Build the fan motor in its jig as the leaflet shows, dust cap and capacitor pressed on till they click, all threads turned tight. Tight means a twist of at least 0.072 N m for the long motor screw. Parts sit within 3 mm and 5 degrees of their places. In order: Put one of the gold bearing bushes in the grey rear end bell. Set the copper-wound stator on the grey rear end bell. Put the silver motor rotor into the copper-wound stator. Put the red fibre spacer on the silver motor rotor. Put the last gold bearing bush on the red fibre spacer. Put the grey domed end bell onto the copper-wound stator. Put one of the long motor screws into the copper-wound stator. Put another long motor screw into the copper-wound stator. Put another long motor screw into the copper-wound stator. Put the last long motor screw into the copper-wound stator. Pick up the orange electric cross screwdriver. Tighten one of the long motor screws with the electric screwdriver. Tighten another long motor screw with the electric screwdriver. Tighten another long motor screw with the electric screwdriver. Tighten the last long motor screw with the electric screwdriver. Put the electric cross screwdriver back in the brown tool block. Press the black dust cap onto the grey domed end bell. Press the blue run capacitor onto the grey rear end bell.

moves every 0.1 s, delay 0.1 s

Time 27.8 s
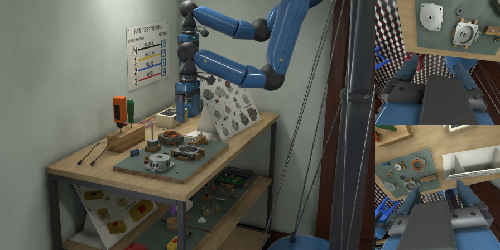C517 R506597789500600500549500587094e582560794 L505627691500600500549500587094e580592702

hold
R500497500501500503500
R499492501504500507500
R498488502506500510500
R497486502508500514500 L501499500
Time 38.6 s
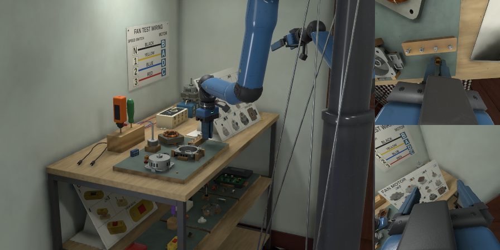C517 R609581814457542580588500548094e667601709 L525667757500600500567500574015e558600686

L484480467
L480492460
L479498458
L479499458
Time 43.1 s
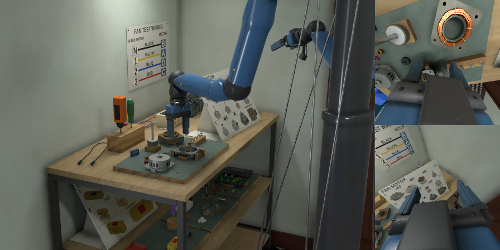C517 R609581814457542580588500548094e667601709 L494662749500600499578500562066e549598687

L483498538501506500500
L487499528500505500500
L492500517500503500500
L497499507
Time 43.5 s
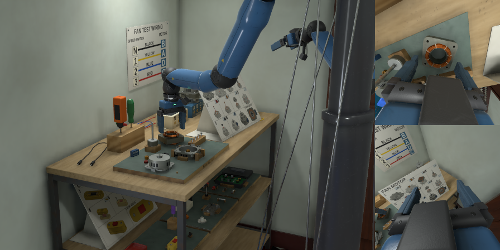C517 R609581814457542580588500548094e667601709 L487662764500600499583500555094e538591702

hold
hold
hold
hold
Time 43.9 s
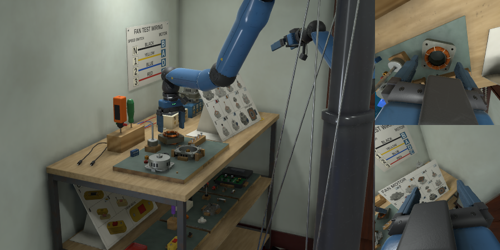C517 R609581814457542580588500548094e667601709 L487662764500600500584500555094e537589704

hold
L499507500
L499514500
L500515500
L500513500
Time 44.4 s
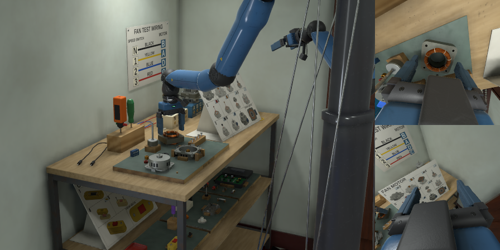C517 R609581814457542580588500548094e667601709 L487665764500600499584500555094e536589705

L500512500
L500510500
L500505500
hold
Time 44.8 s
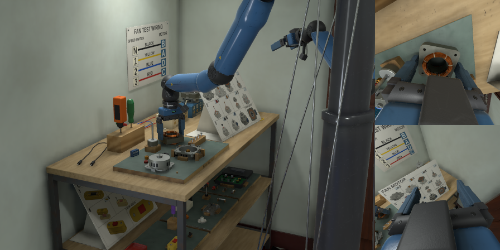C517 R609581814457542580588500548094e667601709 L487671764500600500584500555094e535588706

hold
L501500500501500500460
L501500500501500500460
L500500500500500500460
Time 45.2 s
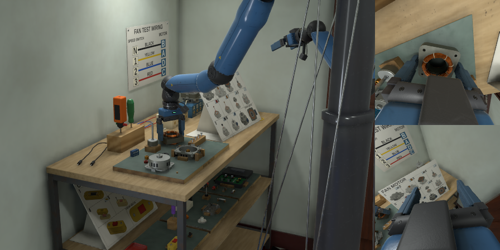C517 R609581814457542580588500548094e667601709 L487671765500600500584500555094e535588706

hold
L500500500500500500490
L500500500500500500490
L500500500500500500490
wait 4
L500487499500498500500
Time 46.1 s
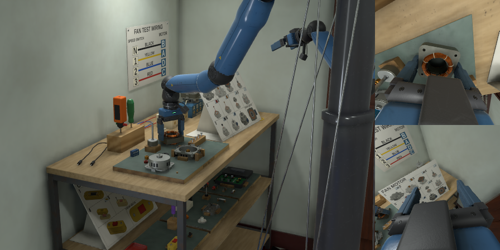C517 R609581814457542580588500548094e667601709 L487671764500600500584500555088e535588706

L501475496500494500500
L504468485500489501500
L509468470500485500500
L512479459500485500500
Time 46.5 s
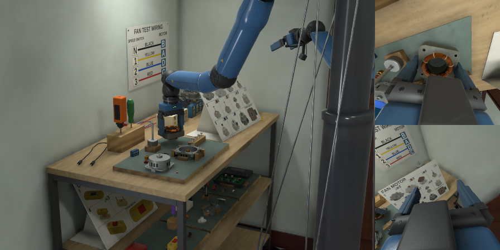C517 R608581814457542580588500548094e667601709 L488663762500600500578500562088e539592701

L513491454500486500500
L515498452500487500500
L516499453500487500500
L520500455499487500500
